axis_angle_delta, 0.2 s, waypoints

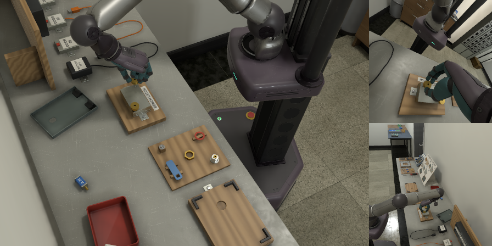R 483 137 84, 0 0 -100, -100 -4 0, 16, tips 14 30 124, 23 62 125, 6 61 125, -10 43 56, -22 42 51. Base. Camera 526 983 1013, -14 -58 -80, -99 16 6

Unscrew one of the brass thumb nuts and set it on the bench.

position: -0.5 -0.5 0.0; rotation: -0.04 0.05 -1.00 0.9; gripper: 0.2; thumb: 0.1 0.9 -0.3; index: 0.0 -0.5 -0.1; middle: 0.0 -0.5 -0.3; ring: 0.0 0.0 0.0; little: 0.1 -0.1 0.1
base: 0.0 -0.1 0.0
